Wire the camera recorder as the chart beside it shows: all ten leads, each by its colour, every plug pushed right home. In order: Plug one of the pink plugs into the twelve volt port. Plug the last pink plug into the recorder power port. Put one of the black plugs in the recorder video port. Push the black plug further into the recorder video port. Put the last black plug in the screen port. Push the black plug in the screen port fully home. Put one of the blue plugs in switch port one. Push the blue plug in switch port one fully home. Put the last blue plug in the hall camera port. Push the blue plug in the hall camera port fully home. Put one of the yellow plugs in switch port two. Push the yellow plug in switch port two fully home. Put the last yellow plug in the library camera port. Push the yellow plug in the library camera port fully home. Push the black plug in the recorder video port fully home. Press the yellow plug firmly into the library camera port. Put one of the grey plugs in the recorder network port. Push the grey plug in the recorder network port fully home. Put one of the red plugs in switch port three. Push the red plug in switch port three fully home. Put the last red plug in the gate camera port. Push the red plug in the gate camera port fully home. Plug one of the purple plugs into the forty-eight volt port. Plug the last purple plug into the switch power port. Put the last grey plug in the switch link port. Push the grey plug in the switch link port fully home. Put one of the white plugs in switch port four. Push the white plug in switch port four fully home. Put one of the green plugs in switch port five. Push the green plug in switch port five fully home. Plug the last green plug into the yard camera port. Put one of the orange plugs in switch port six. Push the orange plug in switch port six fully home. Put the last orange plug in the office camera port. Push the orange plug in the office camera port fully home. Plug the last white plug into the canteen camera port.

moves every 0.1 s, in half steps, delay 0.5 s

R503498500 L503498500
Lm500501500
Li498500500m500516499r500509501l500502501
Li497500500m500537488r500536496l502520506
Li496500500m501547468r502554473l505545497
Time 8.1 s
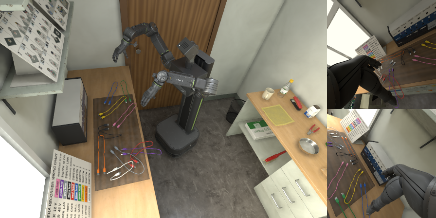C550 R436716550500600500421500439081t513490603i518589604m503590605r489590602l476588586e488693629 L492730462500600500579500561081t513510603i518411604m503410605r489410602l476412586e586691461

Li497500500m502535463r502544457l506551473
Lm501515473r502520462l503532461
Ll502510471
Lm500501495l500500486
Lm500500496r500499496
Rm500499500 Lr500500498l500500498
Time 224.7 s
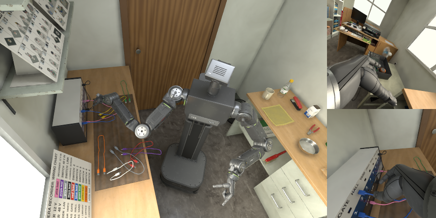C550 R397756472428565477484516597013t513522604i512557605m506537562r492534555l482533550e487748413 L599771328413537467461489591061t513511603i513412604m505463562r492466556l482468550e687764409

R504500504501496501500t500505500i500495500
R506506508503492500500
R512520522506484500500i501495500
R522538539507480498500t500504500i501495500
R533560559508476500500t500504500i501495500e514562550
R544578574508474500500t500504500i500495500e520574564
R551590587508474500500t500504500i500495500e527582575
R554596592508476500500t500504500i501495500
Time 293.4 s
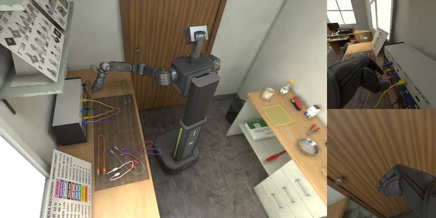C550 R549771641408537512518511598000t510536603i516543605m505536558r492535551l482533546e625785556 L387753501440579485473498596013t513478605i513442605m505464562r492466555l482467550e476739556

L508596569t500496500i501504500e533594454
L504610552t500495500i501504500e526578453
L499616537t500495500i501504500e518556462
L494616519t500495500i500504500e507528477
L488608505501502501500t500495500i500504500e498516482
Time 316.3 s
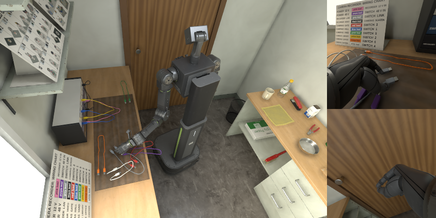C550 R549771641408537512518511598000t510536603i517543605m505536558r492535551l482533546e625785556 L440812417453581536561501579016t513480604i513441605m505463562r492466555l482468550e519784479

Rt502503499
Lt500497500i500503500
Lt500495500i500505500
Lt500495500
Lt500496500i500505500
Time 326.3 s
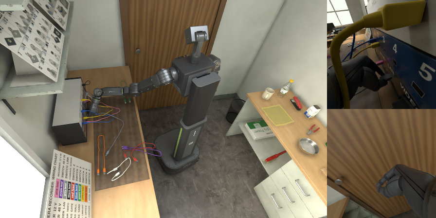C550 R550771641408537512518511598000t510536603i517543605m505536558r492535551l482533546e625784556 L373806484448584484475503597001t512470604i513450605m505462553r491464547l482465542e464761517

Lt499501500i499499500
Lt500502500i500499500
Lt500502500i500499500
Lt500506500i500496499m500500501r500501501l500501501
Li500495499m500501504l501502502
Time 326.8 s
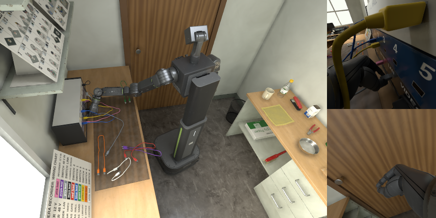C550 R549771641408537512518511598000t510536603i517543605m505536558r492535551l482533546e625784556 L373806484448584485476503597003t512471604i513448606m505462553r491464547l482465542e465762517

Lt501504500i500497499m500501503r500501505l500501503
L503498500i500499500m500501506r500501504l501502504
L504498501l500501505
L511500502499500504500m500500504r500502503
L521500503499500510500r500501503
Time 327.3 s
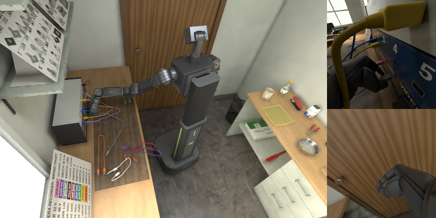C550 R549771641408537512518511598000t510536603i517543605m505536558r492535551l482533546e625784556 L373806484448584485476503597010t512476604i513444605m505463555r491465548l482466543e465762517

L529502504497500516500t500501501m500500502r500500502l501500501
L530504506497500516500l501500501
L524504503m500499501r500499501
hold
Lr500500501
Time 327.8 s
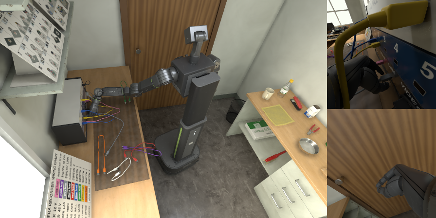C550 R549771641408537512518511598000t510536603i517543605m505536558r492535551l482533546e625784556 L374806485447583485476503597012t513478604i513443605m505464561r491467553l482467549e467763518

L501498499499500501500t500496500i500502500
L501498499t500494500i500504500
Lt500494500i500504500
Lt500494500i500504500
Lt500494500i500504500
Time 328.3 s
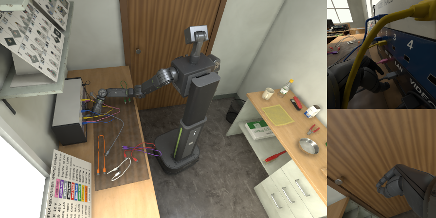C550 R549771641408537512518511598000t510536603i517543605m505536558r492535551l482533546e625784556 L378807485441579483476502597013t512479605i513443605m506463562r491466555l482467550e473768519

Lt500494499i500505500
Lt500494499i501505500
Lt500495500i501505500
Rt502504500 Li501505500
Lt500495500i501506500
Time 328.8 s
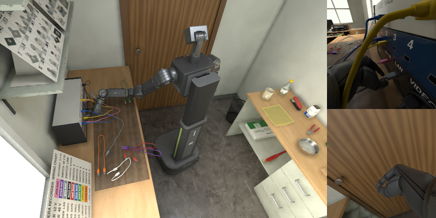C550 R549771641408537512518511598000t510536603i517543605m505536558r492535551l482533546e625784556 L377807485441579483476503597004t513472605i513447605m506463562r492466555l482467550e473768519

Lt500493499i501507499
Li501508498
Li501507498
Lt501487496i502512496m500500499r500500499l500500499
Lt501480493i503519493m500500497r500500497l500500498
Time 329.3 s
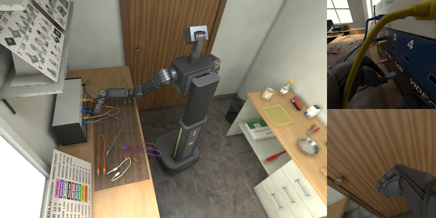C550 R549771641408537512518511598000t510536603i517543605m505536558r492535551l482533546e625784556 L378807485441579483476503597000t513466605i514452606m506463562r492466555l482467550e473768519

Rt501503499 Lt501478492i503520492l501500498
Lt501478492m500500497l501500498
L494498500t500477491i503517492m500500497r500500498l501500498
L492498500r500500498
L486498501m500500497r500500498l500500498
